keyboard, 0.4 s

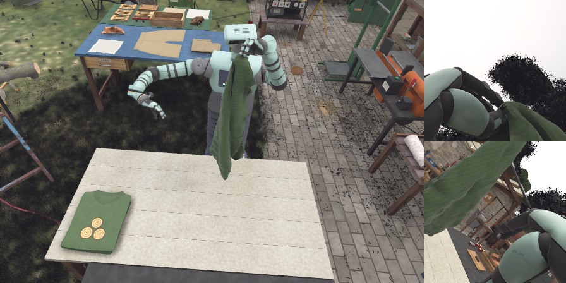R -246 981 1095, 44 79 -42, 58 -61 -54, 81, tips 13 -11 103, 18 88 105, 3 89 106. L 141 518 944, -51 34 -79, 19 94 28, 0, tips 15 -38 101, 18 -51 106, 2 -49 104. Base. Camera 1372, 3 73 68, 100 -4 0

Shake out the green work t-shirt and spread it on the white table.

R> d2 s1 L> d3 f3 s1
